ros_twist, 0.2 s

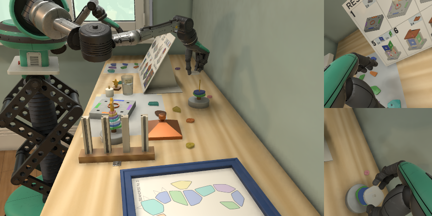R 592 -321 958, -1 1 -100, 90 44 0, 39, tips 15 19 124, 24 72 126, 6 72 125, -10 42 59, -22 40 53. L 377 268 990, -5 0 -100, -100 0 5, 96, tips 15 12 123, 21 -106 124, 4 -106 125, -13 -107 122, -28 -104 102. Base. Camera 80 -1322 1268, 32 86 -40, 94 -35 0

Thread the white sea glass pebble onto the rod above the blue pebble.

right_twist: {linear: {x: 0.109, y: -0.111, z: 0.003}, angular: {x: 0.00, y: 0.00, z: 0.00}}
right_gripper: {position: 0.024}
right_thumb: {thumb_x: 0.000, thumb_y: 0.000, thumb_z: 0.000}
right_index: {index_x: 0.000, index_y: 0.000, index_z: 0.000}
right_middle: {middle_x: 0.000, middle_y: 0.000, middle_z: 0.000}
right_ring: {ring_x: 0.000, ring_y: 0.000, ring_z: 0.000}
right_little: {little_x: 0.000, little_y: 0.000, little_z: 0.000}
left_twist: {linear: {x: 0.000, y: 0.000, z: 0.000}, angular: {x: 0.00, y: 0.00, z: 0.00}}
left_gripper: {position: 0.096}
left_thumb: {thumb_x: 0.000, thumb_y: 0.000, thumb_z: 0.000}
left_index: {index_x: 0.000, index_y: 0.000, index_z: 0.000}
left_middle: {middle_x: 0.000, middle_y: 0.000, middle_z: 0.000}
left_ring: {ring_x: 0.000, ring_y: 0.000, ring_z: 0.000}
left_little: {little_x: 0.000, little_y: 0.000, little_z: 0.000}
cmd_vel: {linear: {x: 0.000, y: 0.000}, angular: {z: 0.00}}
